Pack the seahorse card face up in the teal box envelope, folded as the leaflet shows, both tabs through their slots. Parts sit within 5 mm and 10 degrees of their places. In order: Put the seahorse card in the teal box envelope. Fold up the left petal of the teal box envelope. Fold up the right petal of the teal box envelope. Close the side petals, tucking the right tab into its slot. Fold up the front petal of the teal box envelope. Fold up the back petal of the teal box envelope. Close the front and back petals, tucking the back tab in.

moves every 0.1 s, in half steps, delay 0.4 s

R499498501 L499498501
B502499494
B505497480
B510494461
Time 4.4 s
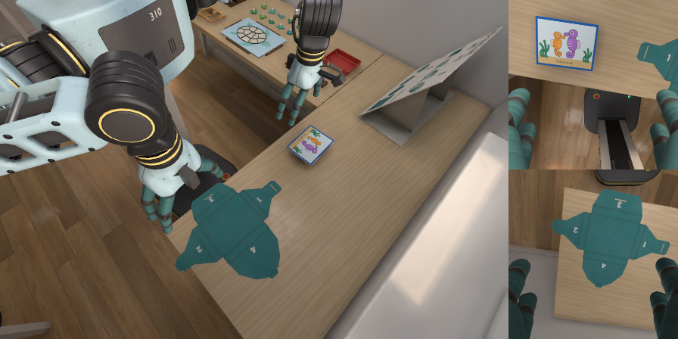C561 R467599292500600500560500580112t519434631i519566631m481566631r481434631e392555282 L528615364500600500440500420112t519566631i519434631m481434631r481566631e529571440

B513491447
B515490442
B513491448
B510494461
B505497480
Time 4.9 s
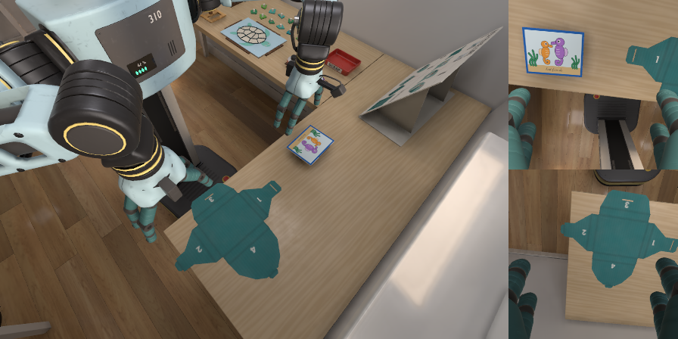C561 R460598286500600500566500575112t519434631i519566631m481566631r481434631e387555282 L526615353500600500434500425112t519566631i519434631m481434631r481566631e532571431

hold
hold
hold
hold
hold
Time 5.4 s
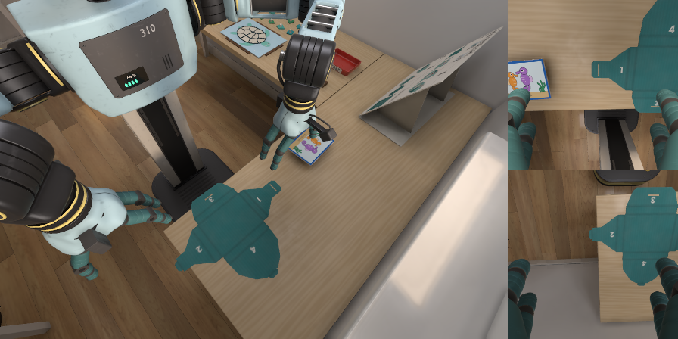C561 R445599274500600500576500565112t519434631i519566631m481566631r481434631e369555280 L519615331500600501424500435112t519566631i519434631m481434631r481566631e537571405

hold
hold
hold
hold
R504502508505496496500
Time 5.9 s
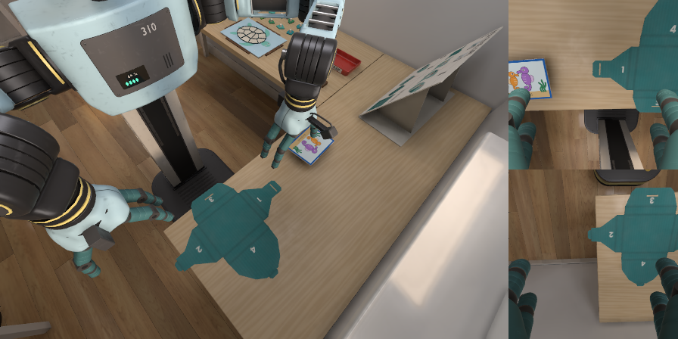C561 R445599274500600500575500566112t519434631i519566631m481566631r481434631e370555280 L519615331500600500424500434112t519566631i519434631m481434631r481566631e536571405

R514508522514490490500
R525514540526482481500e498512496
R540518561538474471500e495514497
R556514580550468457500e491518496
R570502595560466440500e486526495
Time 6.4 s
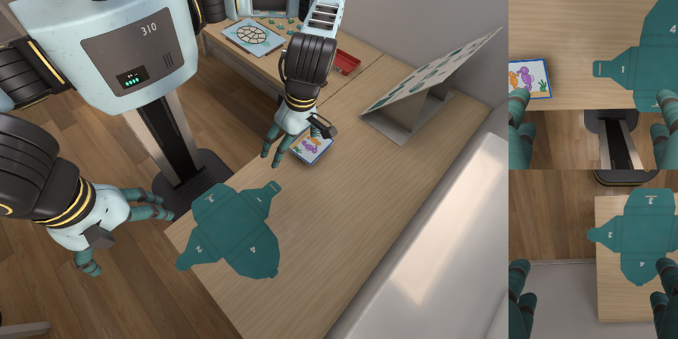C561 R446599275501600501575498566112t519434631i519566631m481566631r481434631e370556280 L520615331500600500424500434112t519566631i519434631m481434631r481566631e537571405

R584482599566470425500e482532494
R595456590571480408500e479538495
R604432565571498398500e476542495
R609412524568522391500e475544497
R610406470562550397500e474544499
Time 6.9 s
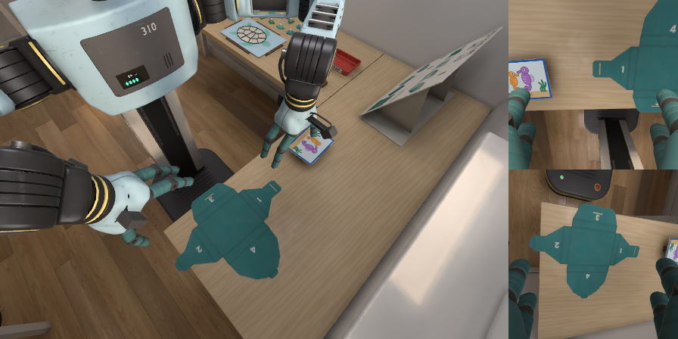C561 R456601290522591534555459573112t519434631i519566631m481566631r481434631e368559280 L520615331500600500424500434112t519566631i519434631m481434631r481566631e537571405

R607420417556578412500e478540499
R595458374549600439500e487538498
R574514346544614470500e492540497
R543582337540618506500e495538497
R504650347538614540500e502536497
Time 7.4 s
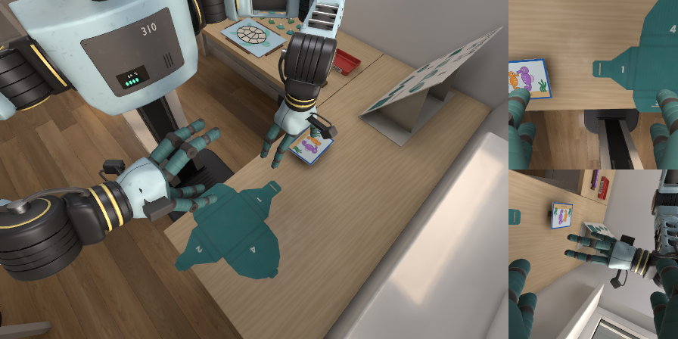C561 R479585298573532561509408538112t519434631i519566631m481566631r481434631e364566279 L520615331500600500424500434112t519566631i519434631m481434631r481566631e537571405

R461704376539604570500e500536497
R416740415544588593500e498536499
R380744458557570605500e497538500
R365714496570552597500e496540502
R370664523579538582500e493534503
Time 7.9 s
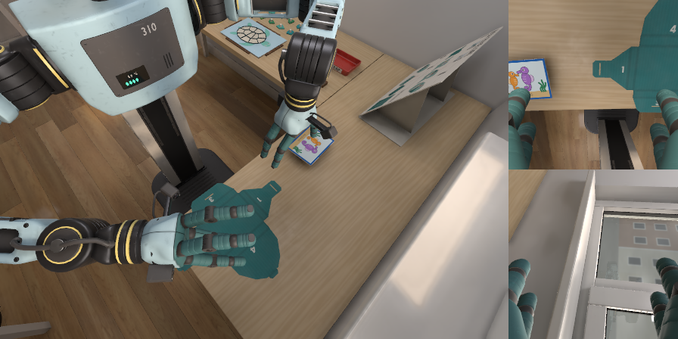C561 R492595267599516496516401502112t519434631i519566631m481566631r481434631e363573278 L520615331500600500424500434112t519566631i519434631m481434631r481566631e537571405

R386614542585528563500e492534504
R407572554584520548500e492530504
R424542561579514534500e491530506
R437520563571506524500e491524506
R451504558563502515500e491520506
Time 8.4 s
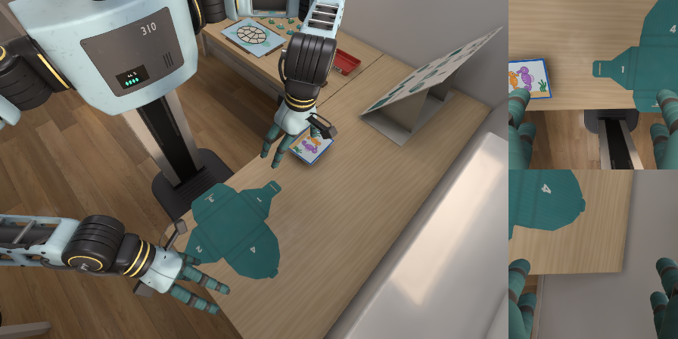C561 R469639259561577481561439449112t519434631i519566631m481566631r481434631e361581279 L519615331500600500424500434112t519566631i519434631m481434631r481566631e537571405

R464494550552500510500e491518506
R475490539540500506500
R485490528528498503500
hold
hold
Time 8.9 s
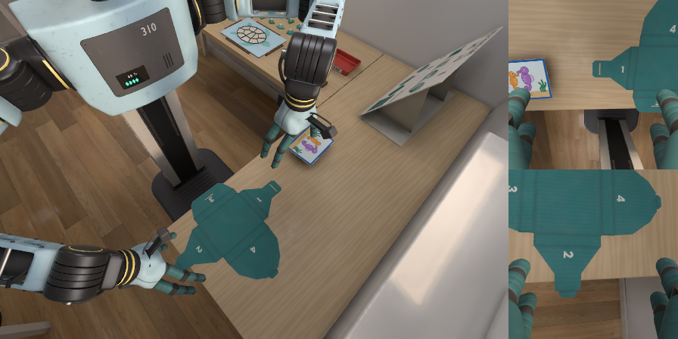C561 R454647271542588521565487425112t519434631i519566631m481566631r481434631e358586280 L519615331500600500424500434112t519566631i519434631m481434631r481566631e536571405

hold
hold
hold
hold
R499498504
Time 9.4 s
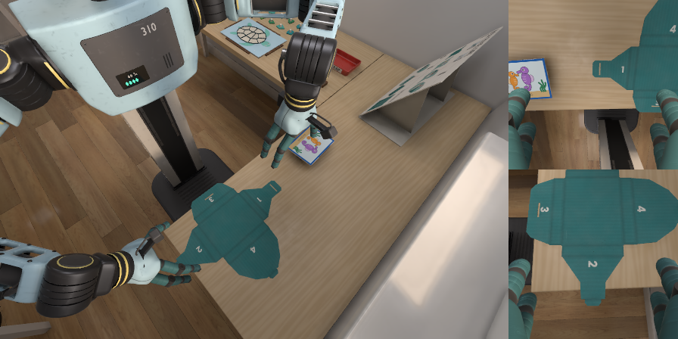C561 R451645275540585535566500425112t519434631i519566631m481566631r481434631e357588280 L519615331500600500424500434112t519566631i519434631m481434631r481566631e536571405

hold
hold
hold
R499498502
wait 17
Rt500503500i500497500m500497500r500503500 L508502513500486500500
Rt500512500i500488500m500488500r500512500 L519504526500470500500
Rt500512500 L537508548500440500500
Rt500511500i500489500m500489500r500511500 L553512570500416500500
Rt500511500i500489500m500489500r500511500 L567516588500392500500
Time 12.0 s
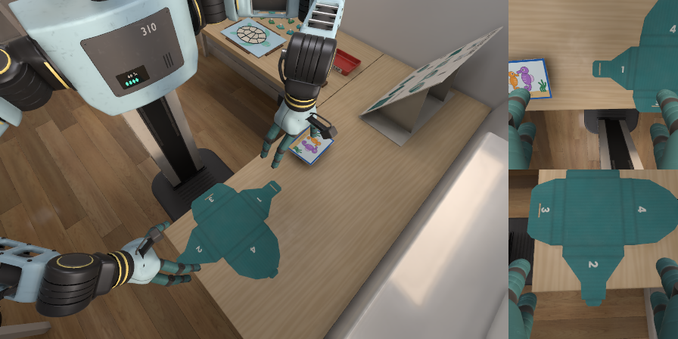C561 R451645275540585535566500425112t519434631i519566631m481566631r481434631e357588281 L519615331500600500425500434112t519566631i519434631m481434631r481566631e536571405

Rt500510498i500489499m500489499r500511499 L575518598500380500500
Rt500503500i500495500m500495500r500505500 L579520603500372500500
Rt500513499i500479499m500479499r500521499 L579522603501372498500
R499498502t500505500i500495500m500495500r500505500 L575532598503376500500
Rt500515498i500481499m500481499r500519499 L570548592503384500500
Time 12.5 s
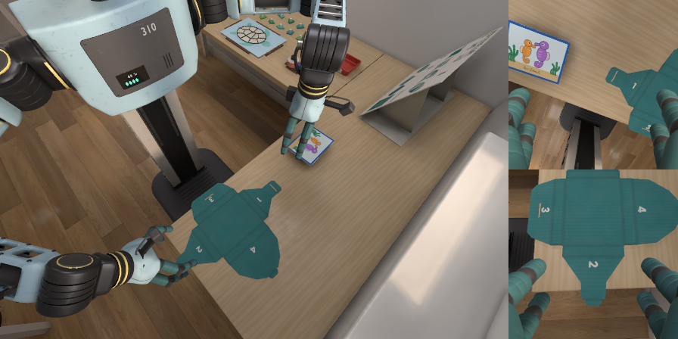C561 R451645275540585535566500425083t519451631i519551632m481551631r481449631e357588281 L529617343500600500467500406112t519566631i519434631m481434631r481566631e538573417

Rt500496499i500506498m500506498r500494498 L557580575501406498500
L542608558501428498500
Ri500510499m500510499r500490499 L524632535501458498500e494522525
L512640518
L503624507500494500500
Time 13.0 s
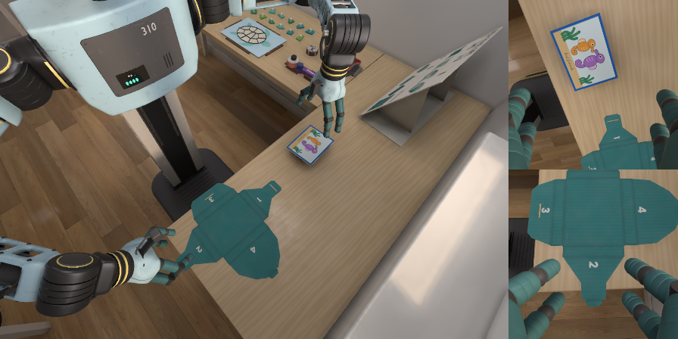C561 R451645276540585535566500425053t519465630i519534631m481534631r481466631e357588281 L544624363500600500552500414112t519566631i519434631m481434631r481566631e537576438

L499598502
L497560500
hold
hold
hold
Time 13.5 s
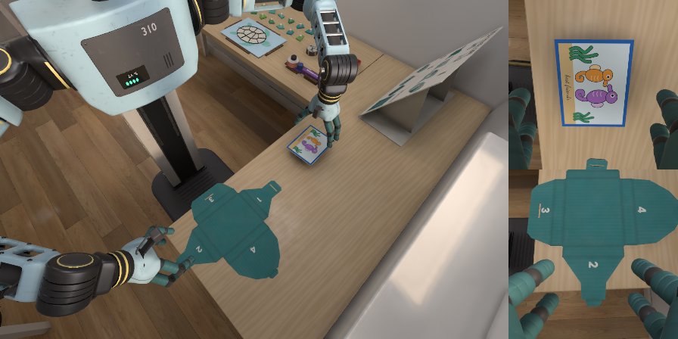C561 R451645276540585535566500425069t519457630i519543630m481543630r481457630e357588281 L549648369500600501572501430112t519566631i519434631m481434631r481566631e535581443

hold
hold
R499498502
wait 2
Rt500508491i500487484m500487484r500513484 L497522500
Rt500515483i500486483m500485483r500515483 L496544499
Rt500514484i500487484m500487484r500513484 L496562499
Rt500509488i500493489m500493489r500507489 L497562500
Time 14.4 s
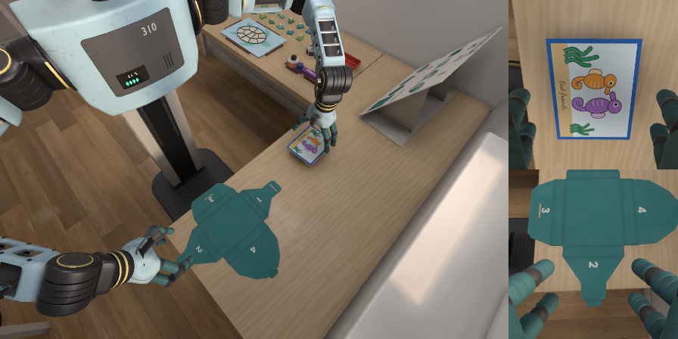C561 R451645276540585535566500425069t519457630i519543630m481543630r481457630e357588281 L549656369500600500571500430112t519566631i519434631m481434631r481566631e535583442

Rt500499500i500498499m500499499r500501499 L499544502
Rt500501497i500498497m500499497r500501497
Rt500501499i500498499m500498499r500502499
Rt500505497i500495497m500494497r500506497 Lt500494500i500506500m500506500r500494500
Rt500501500i500500499m500499500r500501500 Lt500488500i500512500m500512500r500488500
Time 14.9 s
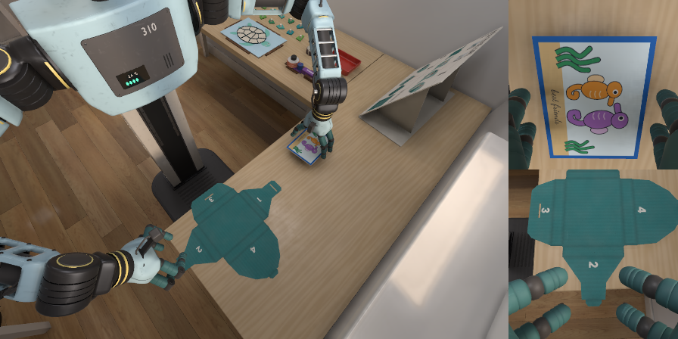C561 R451645276540585535566500425038t519473612i519528612m481527612r481473612e357588281 L548665369500600501571501430112t519566631i519434631m481434631r481566631e536585440

Rt500502499i500497499m500497499r500503499 Lt500490500i500510500m500510500r500490500
Rt500499500i500501500m500502500r500498500 Lt500498501i500505502m500505502r500495502
Rt500501499i500498499m500498499r500502499 Lt500496503i500511504m500510504r500491504
Rt500499500i500502500m500502500r500498500 Lt500493503i500515504m500514504r500487504
Lt500492502i500514503
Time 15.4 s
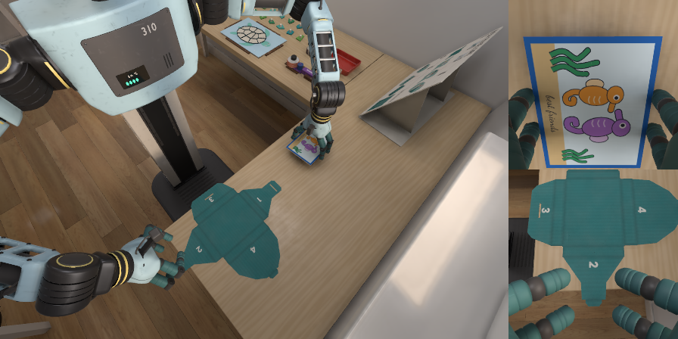C561 R451645276540585535566500425034t519475611i519525611m481524611r481476611e357588281 L548667369500600500571500430104t519559631i519439631m481440631r481560631e536586440

Rt500499500m500502500r500498500
hold
hold
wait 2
Rt500509499i500491499m500491499r500509499 L497478500
Rt500502499i500497499m500497499r500503499 L493456495
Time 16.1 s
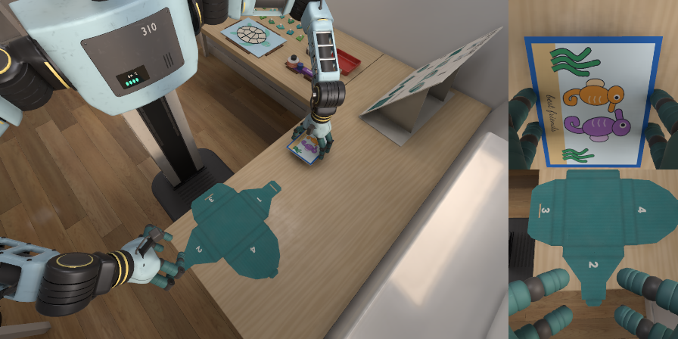C561 R451645276540585535566500425036t519474611i519526610m481526611r481474611e357588281 L548667369500600500571500430103t519559632i519441632m481441632r481560632e536586440

Rt500502499 L470438473
Rt500502498i500498498m500498498r500502498 L441436445500502500500
Rt500505498i500495497m500495497r500505497 L407454414e515494427
Rt500501499i500498499m500498499r500502499 L386474391500504500500e515502393
Rt500502499i500496498m500496498r500504498 L373492379500504500500e509510371
Rt500500501i500500501m500500501r500500501 L368498376500504500500e498514356
Rt500502499i500498499m500497499r500503499 L365498376500504500500e484514348
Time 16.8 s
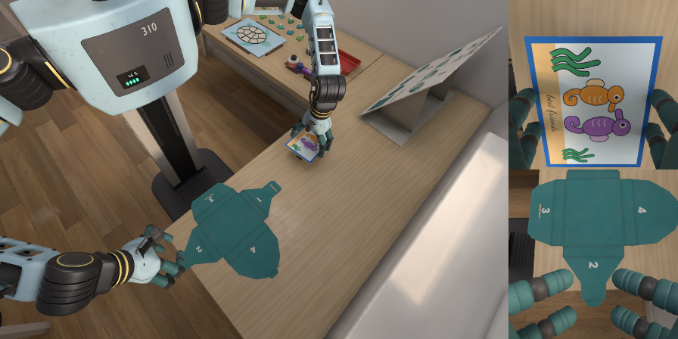C561 R451645276540585535566500425028t519478609i519522609m481522610r481478610e357588281 L544659365500600500571500430103t519559632i519441632m481441632r481560632e536585439

Rt500502501i500499501m500499501r500501501 L365498376497504500500e469514345
Rt500501500i500498500m500498500r500502500 L365498376497506500500
Rt500499501i500501501m500501501r500499501 L366500374
Rt500501500i500498500m500498500r500502500 L366498374497504500500
Rt500501500i500500501m500500501r500500501 L367502377497504500500
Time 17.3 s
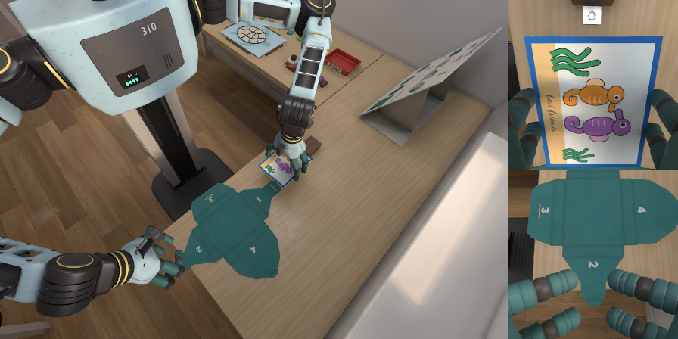C561 R451645275540585535566500425021t519481608i519518608m481518608r481482608e357588281 L520656341500600501569501428103t519559632i519441632m481441632r481560632e538586413

Rt500501500 L380516389497504500500
L399534408
L434550441497502500500
L468556472
L490544493
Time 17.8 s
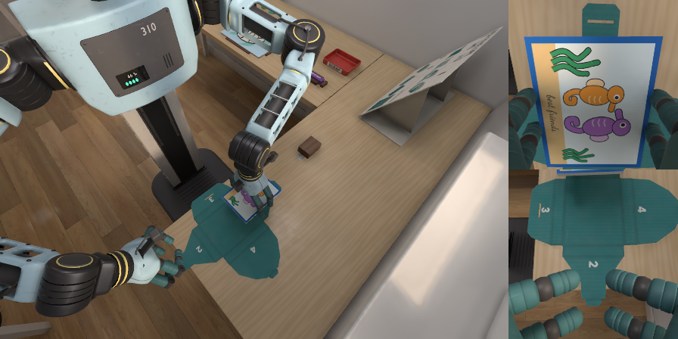C561 R451645275540585535566500425018t519483609i519517608m481517608r481484608e357588281 L493656314501600501567500426103t519559632i519441632m481441632r481560632e525589382

L502524501
hold
hold
hold
hold
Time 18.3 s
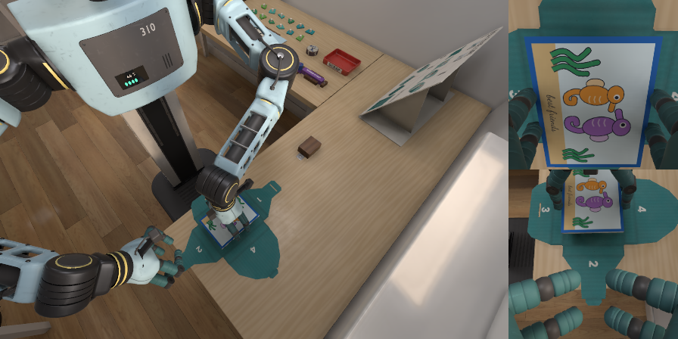C561 R451645275540585535566500425018t519483609i519517609m481517609r481483609e357588281 L480665302501600501566500425103t519559632i519441632m481441632r481560632e512594369

hold
hold
L502500504
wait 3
L502514501500502500500
L502530501500504500500
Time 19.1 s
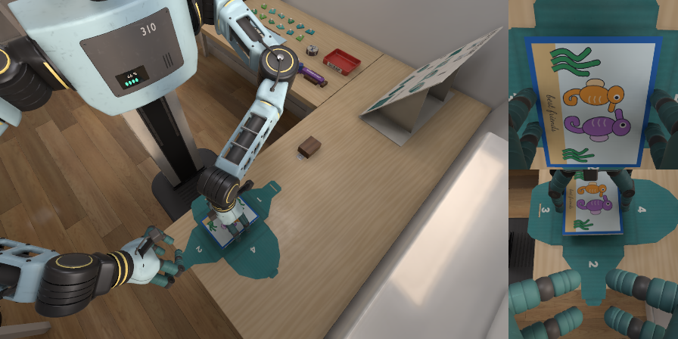C561 R451645275540585535566500425018t519483609i519517609m481517609r481483609e357588281 L480666301500600500566500425103t519559632i519441632m481441632r481560632e512595369

L502538501
L502534501
L502520501
Lt500494501i500510502m500509502r500490502
Lt500498501i500503501m500503501r500497501
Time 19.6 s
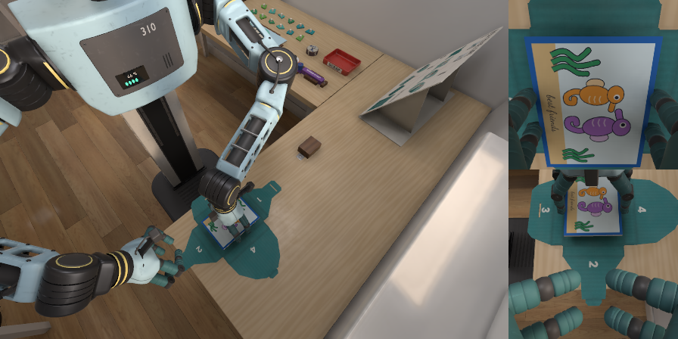C561 R451645275540585535566500425018t519483609i519517609m481517609r481483609e357588281 L480669301500600500565500424103t519559632i519441632m481441632r481560632e511596369

Lt500501500i500499500m500499500r500501500
Lt500503500i500497500m500497500r500503500
Lt500503500i500497500m500497500
hold
Lt500502500i500498500m500498500r500502500
Lt500502500i500498500m500498500r500502500
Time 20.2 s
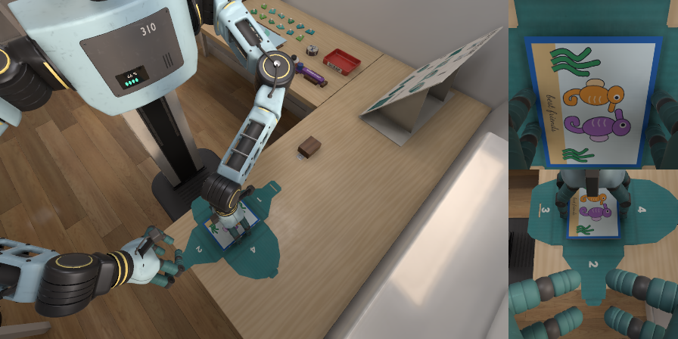C561 R451645275540585535566500425018t519483609i519517609m481517609r481483609e357588281 L481673301501600500564500424105t519560632i519440632m481440632r481561632e510598369

Lm500498499
Li500498499m500498499r500502499
Lt500501499
L499488504
L499474504t500495500i500506500m500506500r500494500
L504456505t500488500i500512500m500512500r500488500
L507444507t500488500i500512500m500512500r500488500
L515436513500502500500t500489500i500511500m500511500r500489500
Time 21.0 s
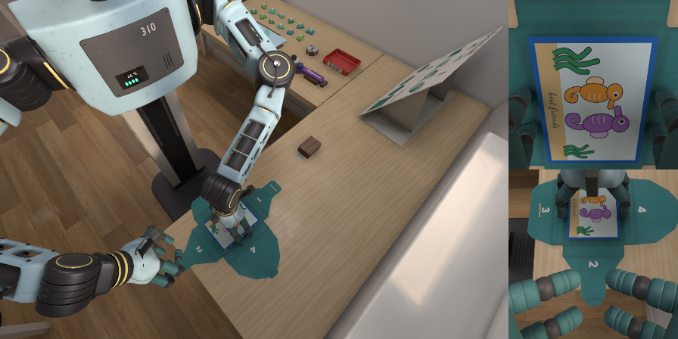C561 R451645275540585535566500425018t519483609i519517609m481517609r481483609e357588281 L481673301501600500564500424112t519565632i519434631m481435631r481566631e510598369

L520434520499506502500t500489500i500511500m500511500r500489500
L531442529499518502500t500488495i500512496m500511496r500489497
L538458540496534502500t500489491i500511492m500511492r500489493
L542480548493550503500t500484483i500514485m500514485r500487486
R502500504 L544498549492560501500t500486484i500515483m500516483r500484483
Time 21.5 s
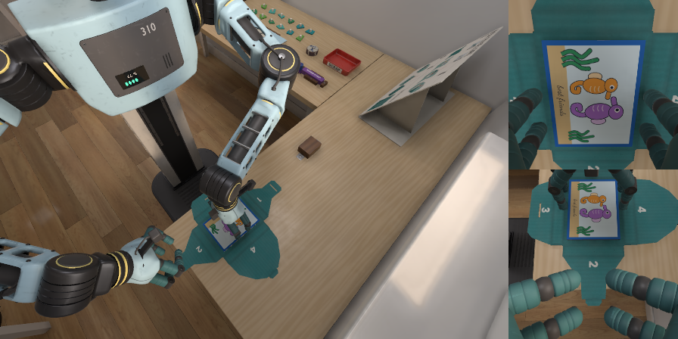C561 R451645275540585535566500425018t519483609i519517609m481517609r481483609e357588281 L481666302501600500564500424093t519554631i519445631m481445631r481555631e513594370

R509504509 L544510549490566503500t500489487i500513486m500513486r500487485
R516510516501500498500 L544514549490568503500t500496495i500506493m500508491r500491490
R527518527 L544516549490570503500t500498498i500504496m500503496r500496496
R539524535502502497500 L544514549490570503500i500501500m500501500r500499500
R547528541503502495500 L544514549490568503500t500497498i500504498m500503499r500497499
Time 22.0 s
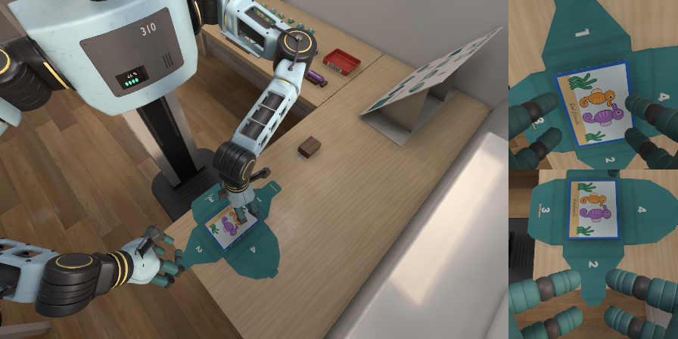C561 R451645275540585535566500425018t519483609i519517609m481517609r481483609e357588281 L489657309499600496544497410050t519531617i519465619m481465620r481535620e523590379

R552530545 L544514549490568503500t500499500i500501500m500501500r500500499
R552532545503500495500 L544516549492568501500t500498499i500503498m500503498r500497498
R551530546503500495500 L542516548490570503500t500501500i500500499m500499499r500500499
R549532545503500495500 L544516549490570503500t500501500
R549532545503500495500 L542514548490568503500i500499500m500499500e516496556
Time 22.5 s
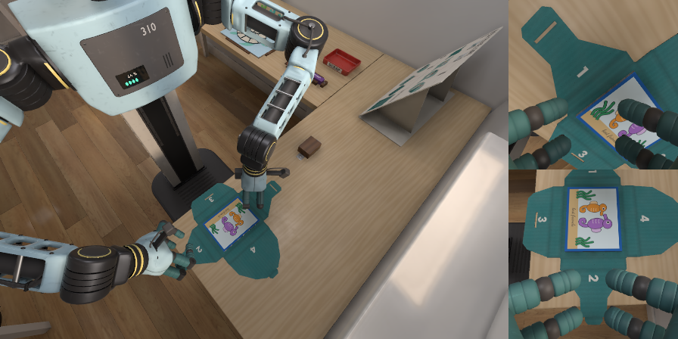C561 R456648280541584536565500424018t519483609i519517609m481517609r481483609e361590280 L496659318494599491501491400038t519526611i519473612m481473611r481527612e531590393

R549532542 L541516546490566503500e513498551
R545532540502502497500 L537520541492560501500e510496541
R537532534502502497500 L528528533492546501500e505506531
R530532527 L521536522496532499500
R522532521 L509540511
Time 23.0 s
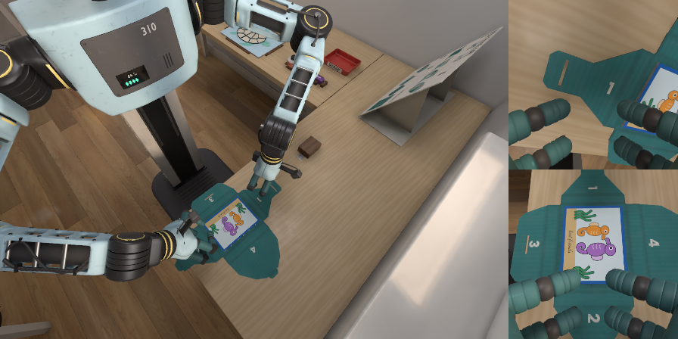C561 R466655289544582538565500424018t519483609i519517609m481517609r481483609e369595279 L505663327487599489454484413035t519526610i519475610m481474610r481526610e536591406

R517532517 L503540507500508500500
R513530512 L500536503
R510526510 L499530502
R504518508 L499520502
hold
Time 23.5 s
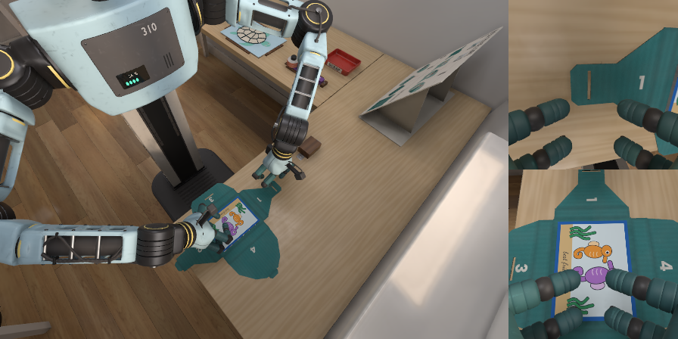C561 R475663296545580539565501424018t519483609i519517609m481517609r481483609e376600279 L512669335482598489426479436036t519526610i519474610m481474610r481526610e537592412

hold
hold
hold
hold
hold
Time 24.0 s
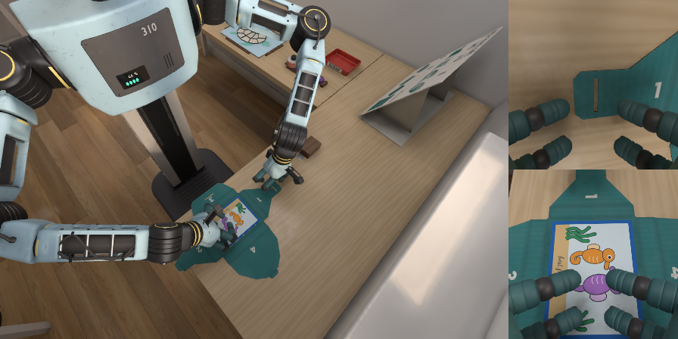C561 R477668298545580539565501424018t519483609i519517609m481517609r481483609e379602280 L512675335482598489426479436036t519526610i519474610m481474610r481526610e536594411

L497500500
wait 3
L485442490
R499502502500498500500 L474404481500498500500
R499512502e507500500 L483456490
R497522500 L503548507
R499526502 L511586513
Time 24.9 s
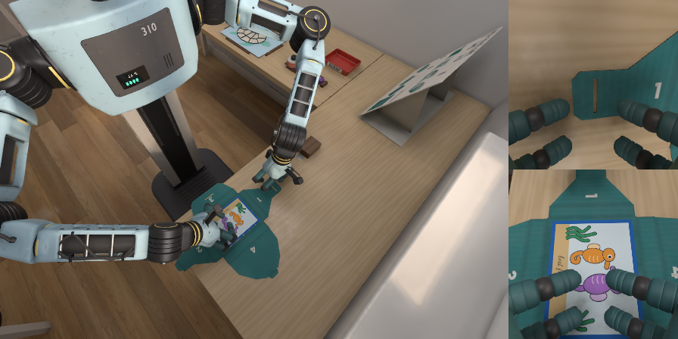C561 R477668298546580539565500424018t519483609i519517609m481517609r481483609e378602280 L512675335482598489426479436036t519526610i519474610m481474610r481526610e536594411

R500526500 L510564510
R500522503 L500526503
R499518502 L494508498
R496512502 L491502496
L491500496
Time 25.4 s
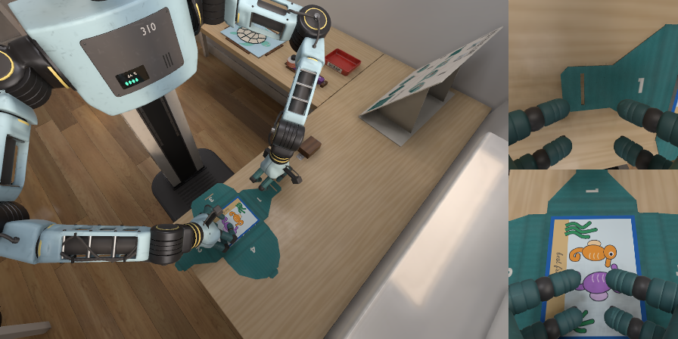C561 R477671298545580540565501424018t519483609i519517609m481517609r481483609e379603280 L510674334482598489426479436036t519526610i519474610m481474610r481526610e536594410

R497508500500500500500 L495496497
L495490497
Rr500499501 L495480497
L495468497
Rm500501502r500499502 L492456494
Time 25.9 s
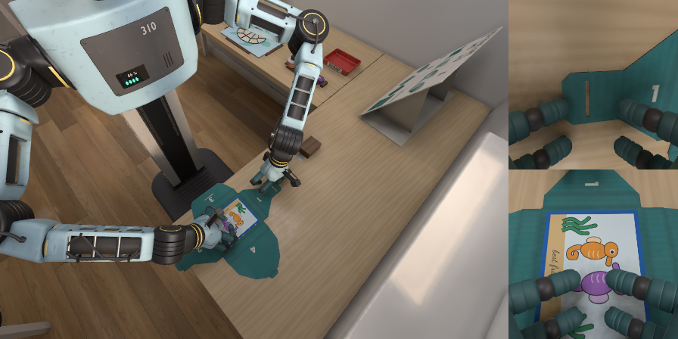C561 R477673298545580539565500424018t519483609i519517609m481517608r481483608e380604280 L510677334482598489426479436036t519526610i519474610m481474610r481526610e535596409

L489448492
L481442486501500498500
L475438480502502497500i500502498
L467438474503502495500
Rm500501503r500499503 L459440468e495472459
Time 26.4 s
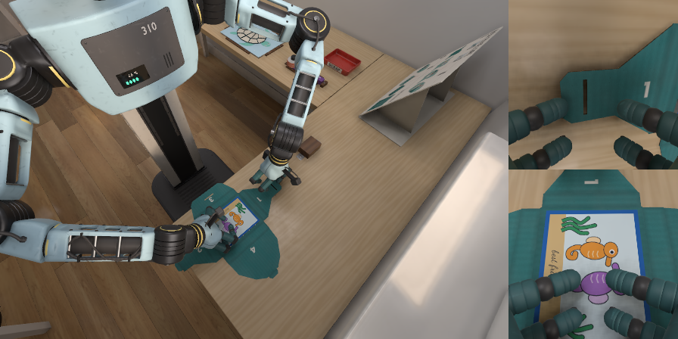C561 R477673298545580539565500424018t519483609i519517609m481517608r481483608e380604280 L509673333482598489426479436037t519526610i519473611m481474610r481526610e536594409

L454446465505500496500i500502498
L451454462
Rm500502503 L454466462505502496500
L457474464
L465484473502500497500
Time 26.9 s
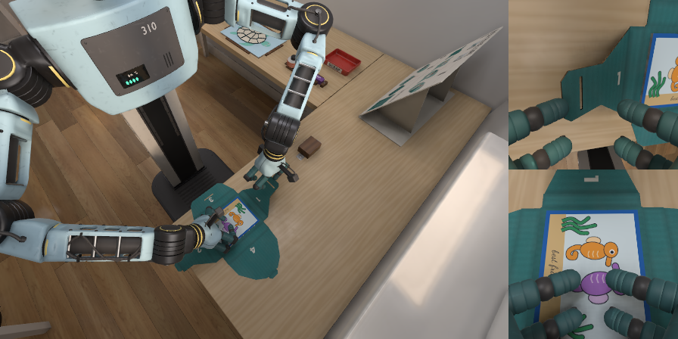C561 R477673298545580539565500424018t519483609i519517609m481517608r481483608e380604280 L505661329485598490426482435036t519526610i519474611m481474610r481526610e536590406

L478490482
L500498500498500503500i500499501
L522504518490500510500
L540510536483500520500
L555516547475500529500i500499501
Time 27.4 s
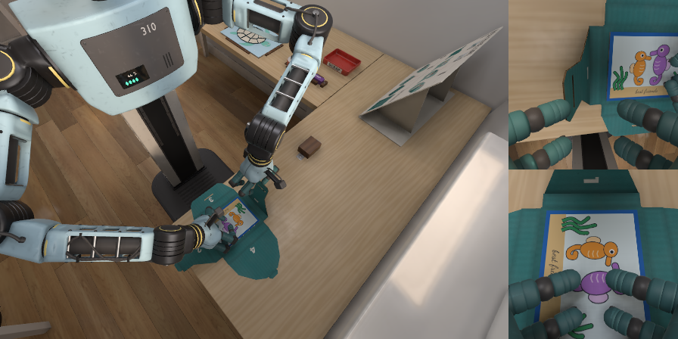C561 R477673298545580539565500424018t519483609i519517609m481517609r481483609e380604280 L496653322487599493425486435035t519526610i519475609m481474610r481526610e533586395

L562524554471500533500i500499501
L563532553469500537500t500497499i500503499m500503499r500497499
Rm500503502 L562540540470500535500t500498499
L560544523471498531500t500497499
L550542506473496525500t500498498i500503498m500503498r500497498
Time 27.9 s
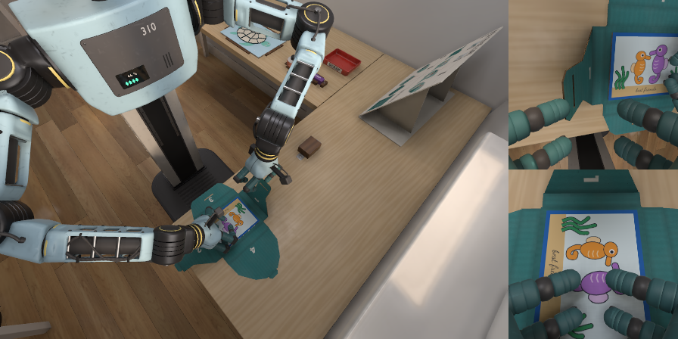C561 R477673298545580539565500424018t519483609i519517609m481517609r481483609e380604280 L500654325479597486427475437036t519526610i519474610m481474610r481526610e536588404

Rm500503503r500498503 L535536496476496520500t500499500i500501500m500501500r500499500
L519524494
L508514496491498506500
hold
hold
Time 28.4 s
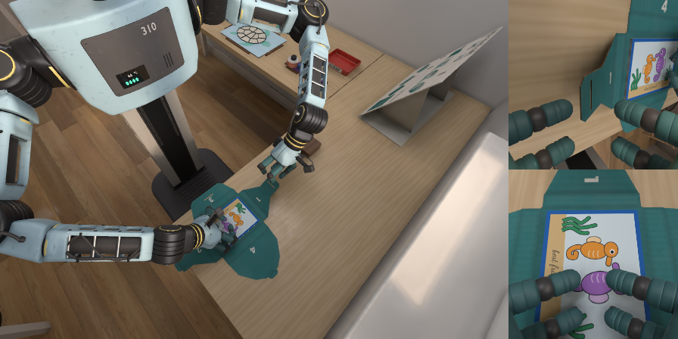C561 R477673298545580539565500424018t519483609i519517609m481517609r481483609e380604280 L512662332457584466437446445030t519523609i519477609m481477609r481523609e537595424

hold
hold
Rr500497503
L498498499
L497498498
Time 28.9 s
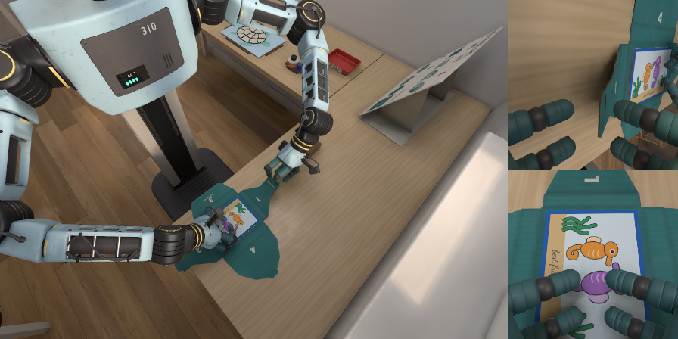C561 R477673298545580539565500424018t519483609i519517609m481517609r481483609e380604280 L515665331454579459441438448029t519523609i519477609m481477609r481523609e536597426

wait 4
L487510491t500495500i500505500m500505500r500495500
L477520481
L469528475500502500500t500495500i500505500m500505500r500495500
Rm500504503r500496503 L470528473t500495500i500505500m500505500r500495500
L474522479t500495500i500505500m500505500r500495500
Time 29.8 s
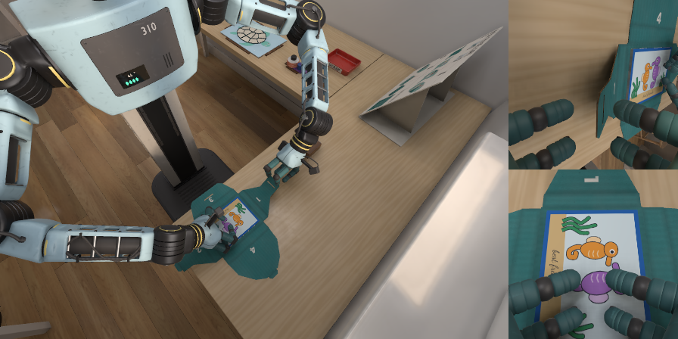C561 R477673298545580539565500424018t519483609i519517609m481517609r481483609e380604280 L514665331454579459441438448029t519523609i519477609m481477609r481523609e536597426

L479516485t500495500i500505500m500505500r500495500
Lt500495500i500505500m500505500r500495500
Lt500495500i500505500m500505500r500495500
Lt500495500i500505500m500505500r500495500
L498498499t500495500i500505500m500505500r500495500
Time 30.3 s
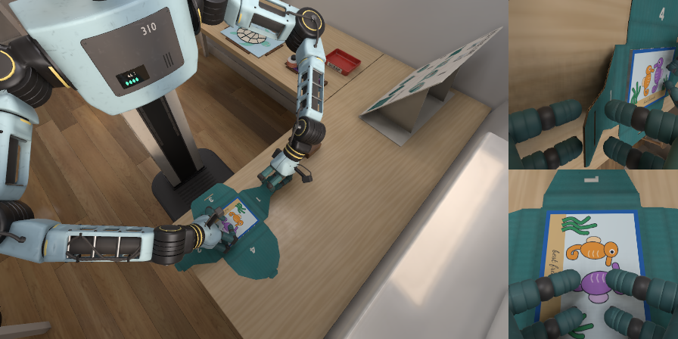C561 R477673298545580539565500424018t519483609i519517609m481517609r481483609e380604280 L509669326453579460440438449015t519515609i519484609m481484609r481516609e535600421

L497494498t500495500i500505500m500505500r500495500
L492486494t500500499i500501499m500501499r500499499
L482474484t500498498i500504497m500504497r500497497
L469462475504500498500t500496496i500507494m500507494r500494494
L459460468518500481500t500494495i500509493m500509493r500491493e504462439
